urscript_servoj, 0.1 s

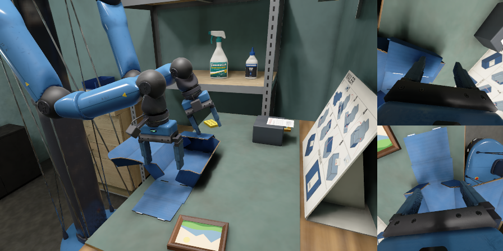R joints -15 17 90 0 -104 -83, 531 -93 971, 5 1 -100, -99 -15 -5, 94. L joints -14 10 100 -12 -90 -50, 559 141 991, 37 11 -92, 81 45 38, 70. Torso joints 808. Base. Camera 899 -533 1320, -49 78 -39, 86 51 -5
servoj([-0.2678, 0.3027, 1.5625, -0.0068, -1.8173, -1.4568]) # right
rq_move(0) # right
servoj([-0.2452, 0.1725, 1.7511, -0.2025, -1.5770, -0.8733]) # left
rq_move(66) # left
set_torso([0.808])
set_base([0.000, 0.000, 0.0000])

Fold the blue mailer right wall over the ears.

servoj([-0.2673, 0.3134, 1.5347, -0.0069, -1.8001, -1.4572]) # right
servoj([-0.2448, 0.1725, 1.7342, -0.2163, -1.5584, -0.8665]) # left
set_base([0.000, 0.000, 0.0003])
